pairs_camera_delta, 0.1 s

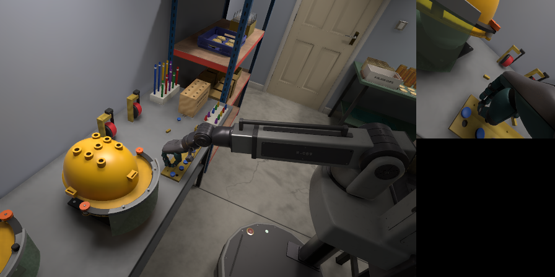R -157 104 952, -19 74 65, -93 -35 13, 8, tips 16 36 122, 23 60 122, 6 58 123, -8 29 67, -17 30 60. Base. Camera 782, 18 -74 -65

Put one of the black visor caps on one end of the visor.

position x=+7 y=-16 z=-44 rotation rx=-0.2 ry=-3.5 rz=-3.0 grip=-8 thumb thumb_x=-1 thumb_y=+7 thumb_z=-2 index index_x=+0 index_y=+0 index_z=+0 middle middle_x=-1 middle_y=-6 middle_z=-2 ring ring_x=+0 ring_y=+0 ring_z=-2 little little_x=+0 little_y=+0 little_z=-1 | base forward=+0 left=+0 turn_left=+0.0
